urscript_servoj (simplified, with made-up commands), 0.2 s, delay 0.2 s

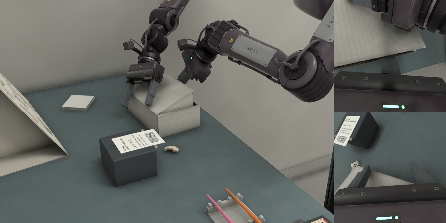R joints 76 36 -114 79 -10 9 -82, 600 -50 74, 35 65 -67, 67 -68 -30, 90. L joints 35 16 -69 98 -27 -65 -65, 468 -110 94, 53 -29 -79, 9 -91 40, 0. Torso joints 800. Base. Camera 634 1098 614, -9 -89 -45, -99 12 -3
right: servoj([1.3249, 0.6205, -1.9955, 1.3729, -0.1807, 0.1581, -1.4317])
right: rq_move(46)
left: servoj([0.6033, 0.2724, -1.2109, 1.7100, -0.4787, -1.1288, -1.1364])
left: rq_move(255)
set_torso([0.800])
set_base([0.000, 0.000, 0.0000])

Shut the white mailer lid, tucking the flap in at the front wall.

right: servoj([1.2779, 0.6432, -1.9934, 1.3795, -0.0855, 0.1502, -1.4844])
left: servoj([0.6063, 0.2721, -1.2210, 1.7143, -0.4694, -1.1361, -1.1350])
set_base([0.000, 0.000, 0.0002])
